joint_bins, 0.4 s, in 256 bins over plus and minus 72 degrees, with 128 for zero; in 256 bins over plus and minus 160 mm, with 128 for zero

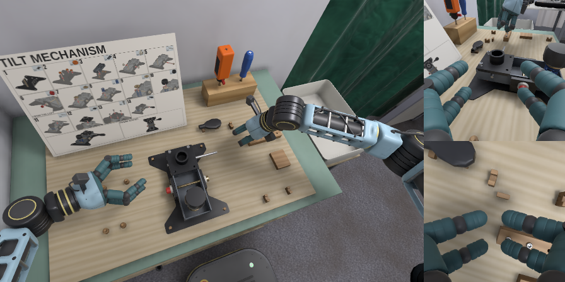R joints 67 38 -76 98 58 -75 132, 554 -115 62, 35 12 -93, 29 -96 -1, 13, tips 19 -14 109, 19 15 109, -19 15 109, -19 -15 109. L joints 38 72 -56 87 161 -61 -14, 492 247 125, 24 -94 -22, -97 -25 -1, 59, tips 19 38 131, 19 -38 131, -19 -37 132, -19 38 131. Torso joints 639. Base. Camera 253 182 692, 42 -25 -87, -33 -94 11

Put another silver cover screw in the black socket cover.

124 140 129 133 131 137 114 30 128 128 128 128 128 128 128 128 128 128 128 128 128 128 128 128 128 128 128 136 128 128 128 128 128 128 128 128 128 128 128 128 129 128 128 128
